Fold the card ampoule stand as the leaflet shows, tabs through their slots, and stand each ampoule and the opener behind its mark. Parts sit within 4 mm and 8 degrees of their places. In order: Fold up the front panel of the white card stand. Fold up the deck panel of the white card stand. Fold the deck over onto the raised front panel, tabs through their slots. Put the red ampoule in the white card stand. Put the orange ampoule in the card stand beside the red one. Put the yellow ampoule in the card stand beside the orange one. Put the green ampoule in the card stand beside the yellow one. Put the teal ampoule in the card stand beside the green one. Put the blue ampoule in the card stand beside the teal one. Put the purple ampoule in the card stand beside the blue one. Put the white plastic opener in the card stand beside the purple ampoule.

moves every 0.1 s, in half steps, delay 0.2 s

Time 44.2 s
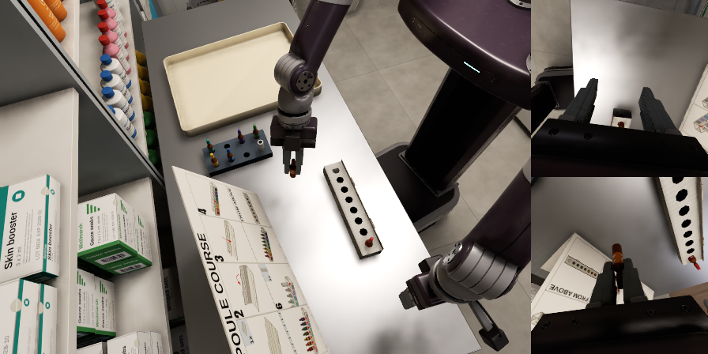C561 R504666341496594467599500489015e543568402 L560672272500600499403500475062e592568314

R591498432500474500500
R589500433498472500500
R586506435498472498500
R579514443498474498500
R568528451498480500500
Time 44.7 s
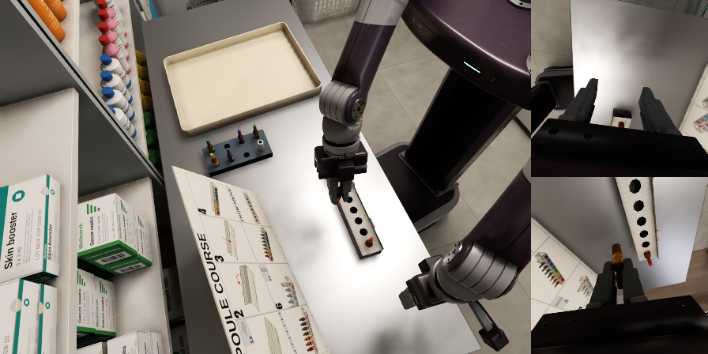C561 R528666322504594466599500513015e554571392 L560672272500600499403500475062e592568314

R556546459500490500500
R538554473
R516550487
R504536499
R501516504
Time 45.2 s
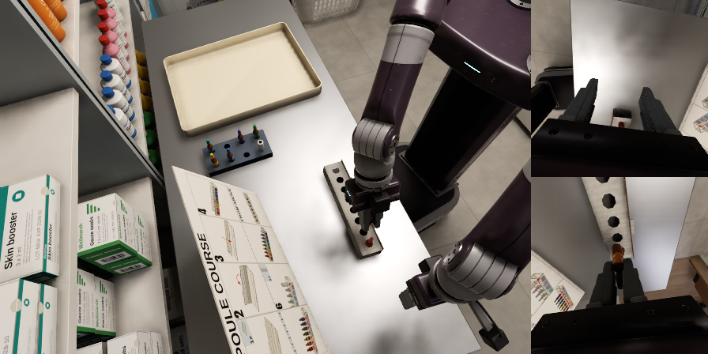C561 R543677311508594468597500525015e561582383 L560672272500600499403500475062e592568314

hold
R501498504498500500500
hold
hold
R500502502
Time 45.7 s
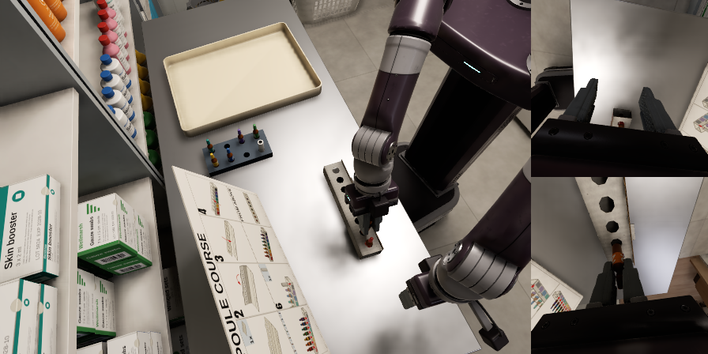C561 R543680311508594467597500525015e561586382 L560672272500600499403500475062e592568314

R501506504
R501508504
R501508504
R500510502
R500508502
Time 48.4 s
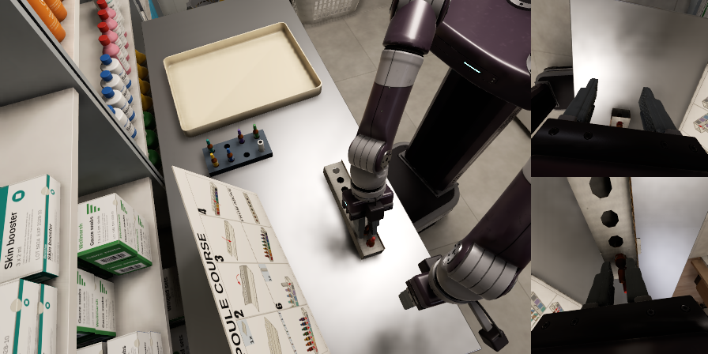C561 R542686312508594467597500525021e560592382 L560672272500600499403500475062e592568314

R450444546500506498500
R436462550498516498500
R429476548496526499500
R424488551496532499500
R416492554496532501500
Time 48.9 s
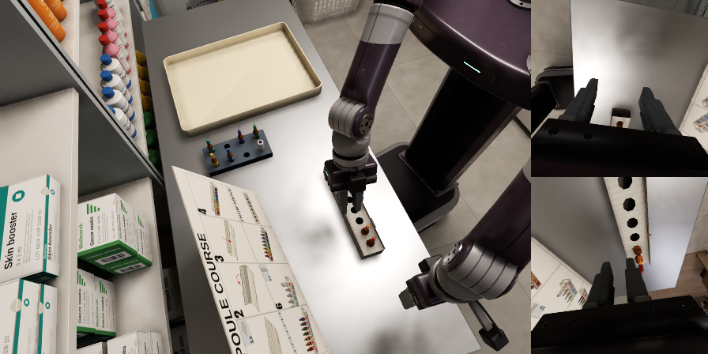C561 R530672322506593464599500516021e555576389 L560672272500600500403500475062e592568314

R409494559496532501500
R406496562494530501500
R406498562494530501500
R405498560496530501500
R407496560496530503500
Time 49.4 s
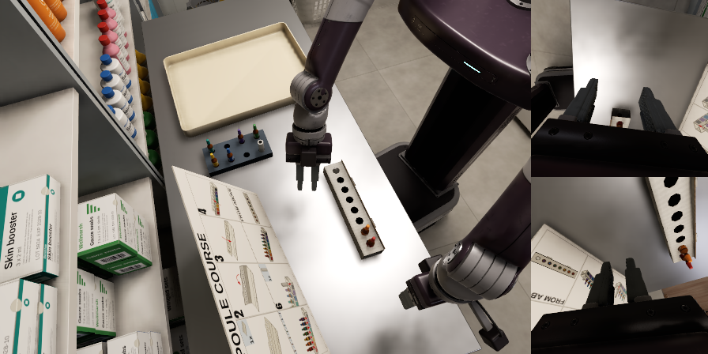C561 R507671336495591459599500487021e546572398 L560672272500600499403500475062e592568314

R408496562494530503500
R408496562494530503500
R408498562496530503500
R409496559496532503500
R413498559494532503500
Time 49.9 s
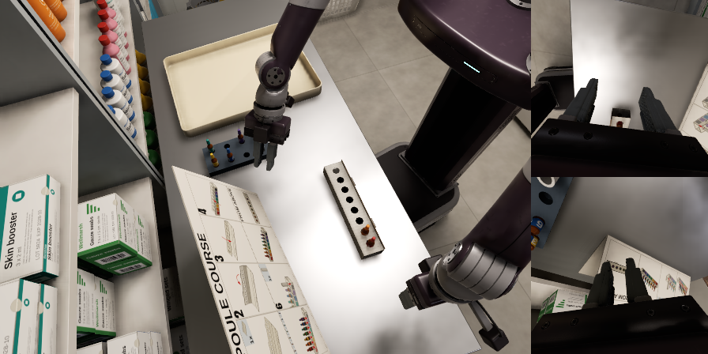C561 R482671352483589459592500461021e535574408 L560672272500600499403500475062e592568314

R422498553495532505500
R435500545495534505500
R440502538497530505500
R438510538498518502500
R443518531
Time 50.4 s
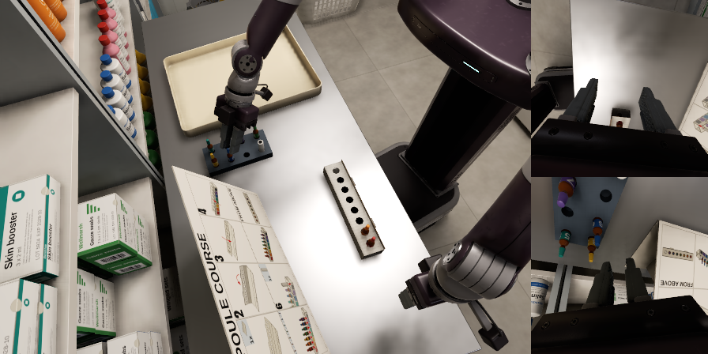C561 R461671365469587462576499436021e528578415 L560672272500600499403500475062e592568314

R461524517 L500498502
R481520506
R494508501
R502500502
hold
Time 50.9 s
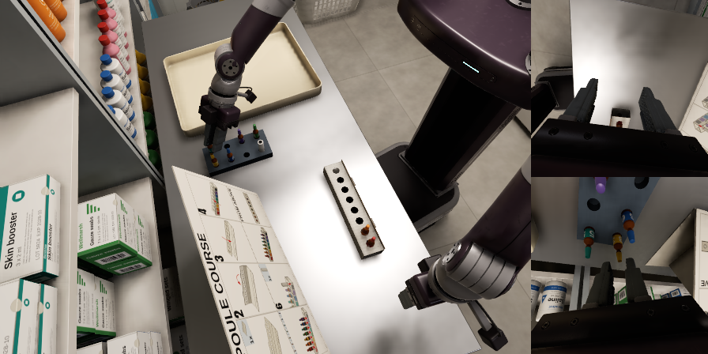C561 R450676370466587463573500432021e522589418 L560672272500600499403500475062e592568314

hold
R498512498500500500507
R495528493
R492544489
R490546488
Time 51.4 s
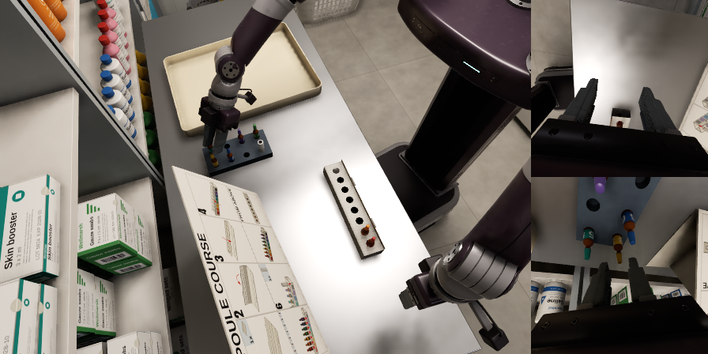C561 R449678369466587464573500432028e522590418 L560672272500600499403500475062e592568314

R492542489
R497528492
R500514498
hold
hold
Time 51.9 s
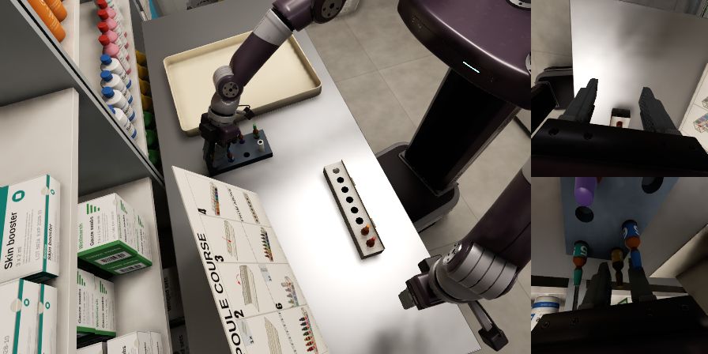C561 R447688366466587464573500432028e521606416 L560672272500600499403500475062e592568314

hold
hold
R502498502500500500485
hold
hold
hold
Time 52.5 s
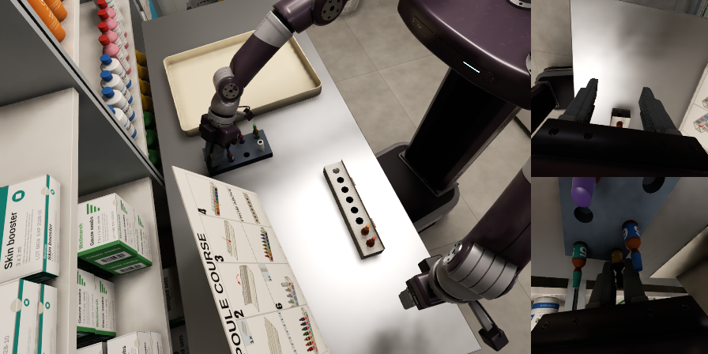C561 R447689366466587464573500432015e522608416 L560672272500600499403500475062e592568314

R505494503
R505476503
R502452502
R510426498
R521412494
R543416482500496500500
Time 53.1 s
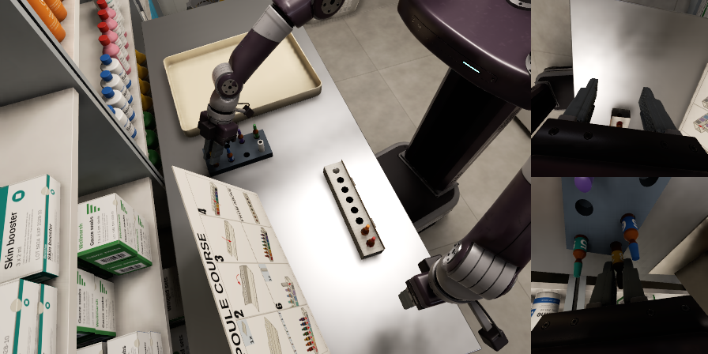C561 R447684366466587464573500432015e521602416 L560672272500600499403500475062e592568314

R564434472500492500500
R573458466500480500500
R577478463500468500500
R586490458500462498500
R597494454500464498500e527470479 Le498504498
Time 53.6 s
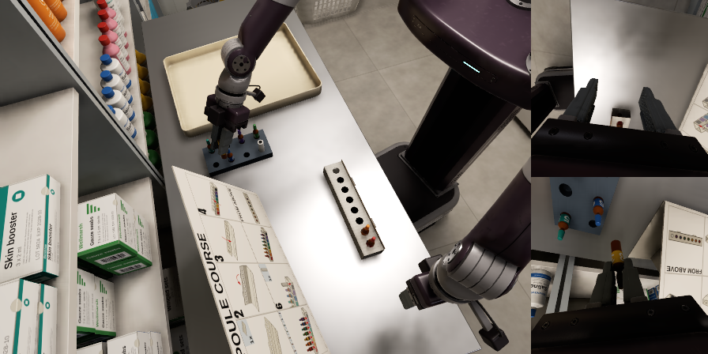C561 R459666360468586461578501437015e527579414 L561672272500600499403500475062e592568314

R605498450500466500500
R606498448500466500500
R606500448500466498500
R606500448500468498500
R607500450500468500500
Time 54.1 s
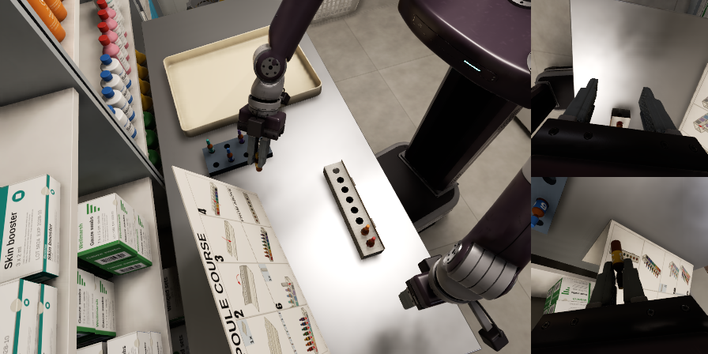C561 R483665347481586453593501464015e536571409 L560672272500600499403500475062e592568314

R607498450500466500500
R607498450500466498500
R605500450500466498500
R597502454500466498500
R588504459500464500500
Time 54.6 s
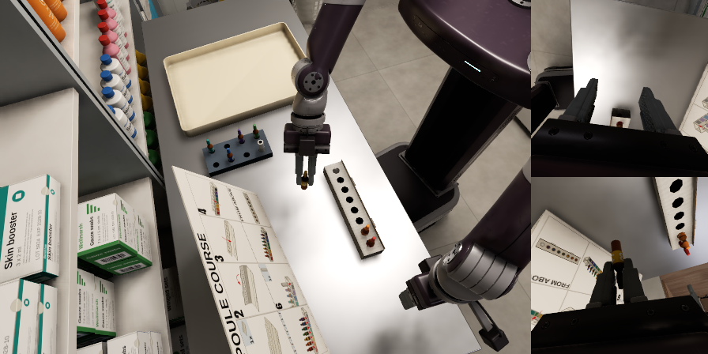C561 R511665333496587450600501493015e547568402 L560672272500600499403500475062e592568314

R581512465500466500500
R573520468500472498500
R564536472
R551550476
R530552488498500500500
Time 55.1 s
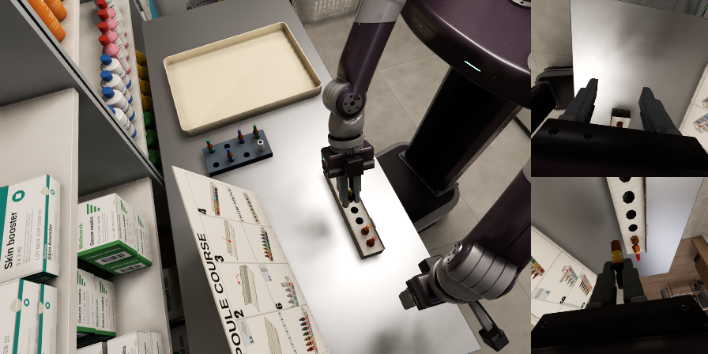C561 R534668322511587452597500523015e555571394 L560672272500600499403500475062e592568314

R512544498
R500524502
hold
hold
hold
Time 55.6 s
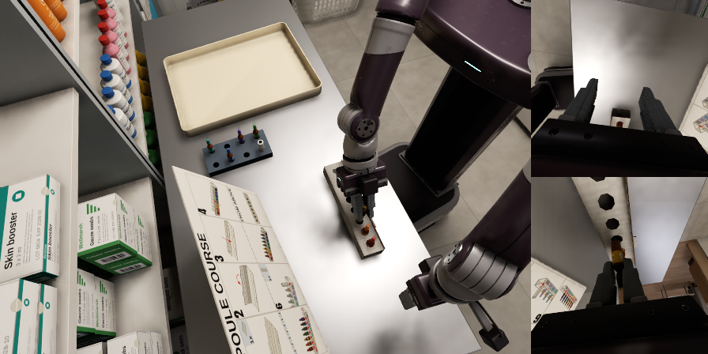C561 R541679318512587452597500525015e557581390 L560672272500600499403500475062e592568314

R504502501
R508506501
R507508503
R503508504
R501510504
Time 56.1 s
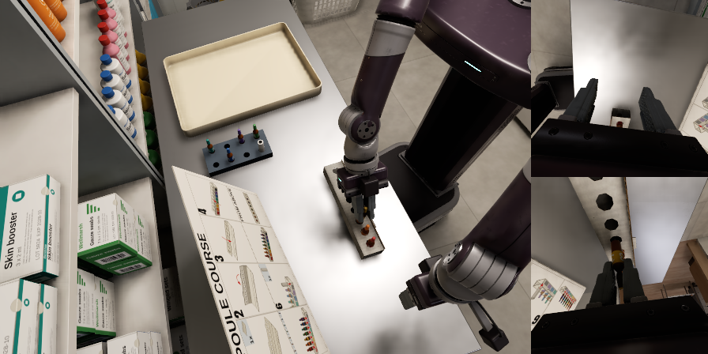C561 R542680318512587452597500525015e558581390 L560672272500600499403500475062e592568314

R501510504
R501506504
hold
hold
hold
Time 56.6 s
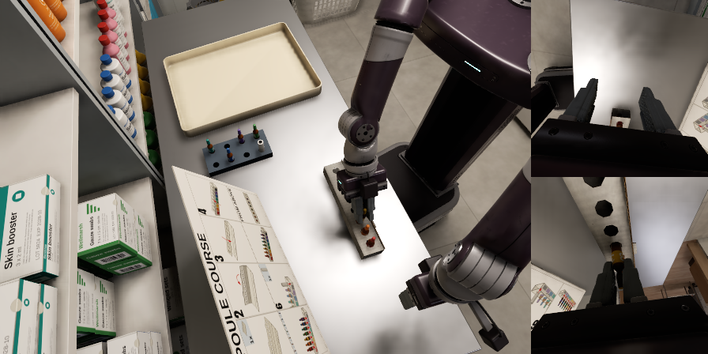C561 R542683318512587452597500525015e558583390 L560672272500600499403500475062e592568314

R502506502e495506493 Le500506498
R502516502
R500524502
R500522502
R501518504
R501512504
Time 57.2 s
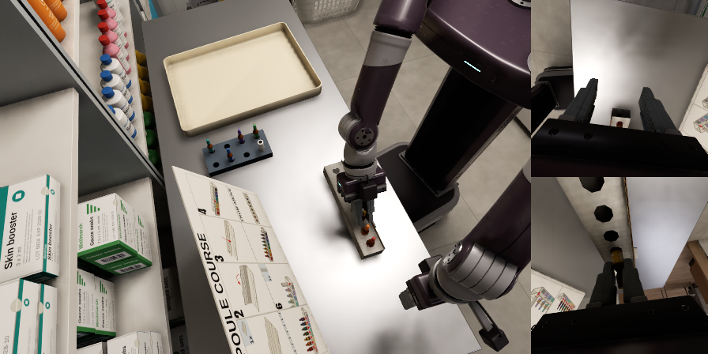C561 R542686318512587452597500525015e557586389 L560672272500600499403500475062e592568314

hold
hold
hold
R500498502500498500506
hold
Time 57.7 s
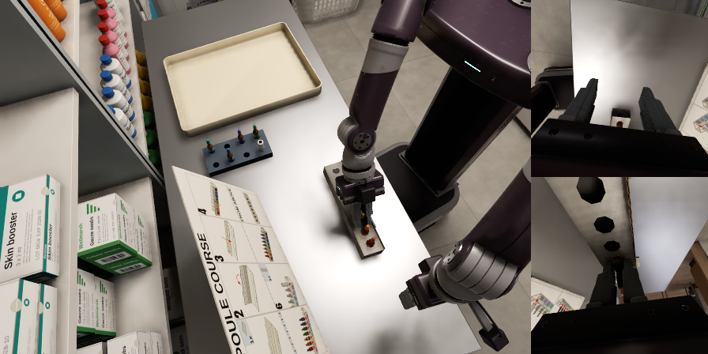C561 R542689318512587452597500524015e557589388 L560672272500600499403500475062e592568314

hold
hold
R501486506
R499468514
R495448525
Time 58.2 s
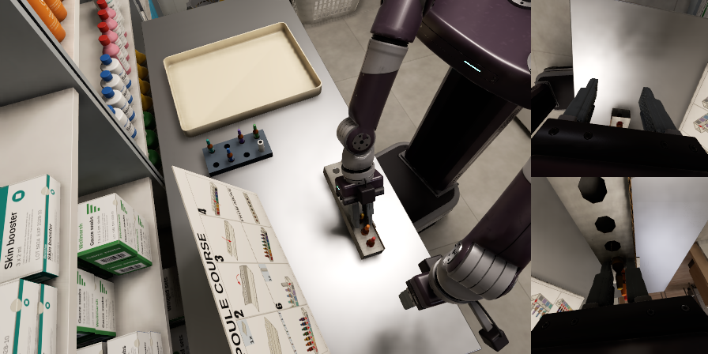C561 R542689318513587452597500525021e557589388 L560672272500600499403500475062e592568314

R487432537
R473430552500502500500
R455442567502504500500
R439462578506508501500
R430478584508510501500
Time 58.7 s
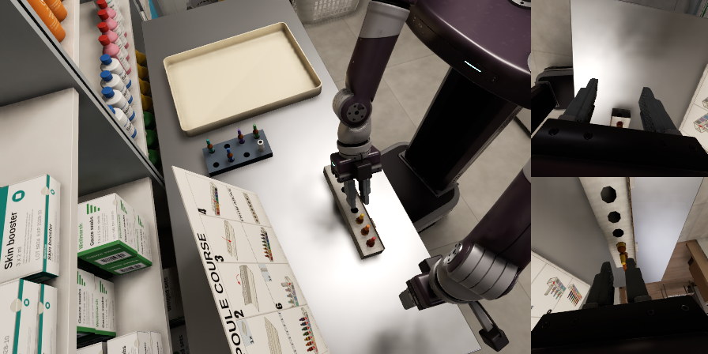C561 R537675327512586451597500524021e556575394 L560672272500600500403500475062e592568314

R428490584508512501500
R428498584508512501500
R428500584506512501500
R426500585506510501500
R426498583509510502500
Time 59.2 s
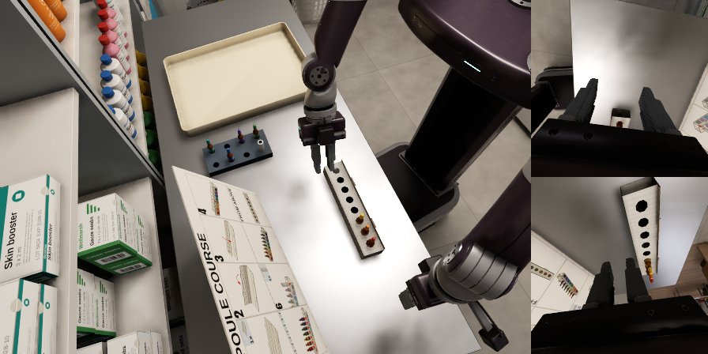C561 R519671348507589455599500515021e548567406 L560672272500600499403500475062e592568314

R426498583509510502500
R426500585506512501500
R426500585506512501500
R426500583508512501500
R426502583510514500500
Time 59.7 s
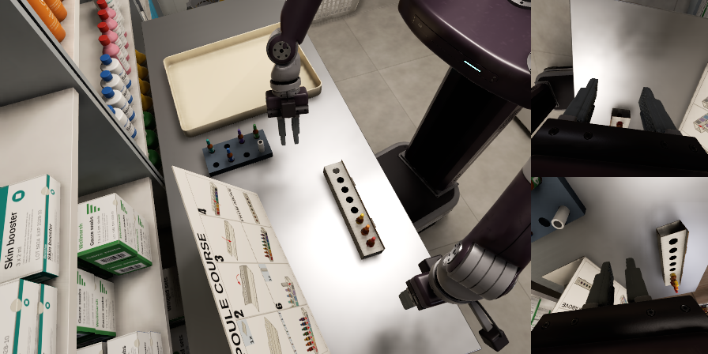C561 R499670369502591460600500505021e538566417 L560672272500600499403500475062e592568314

R429506578508514501500
R436512571506510501500
R449520554
R465526533502502502500
R483524515
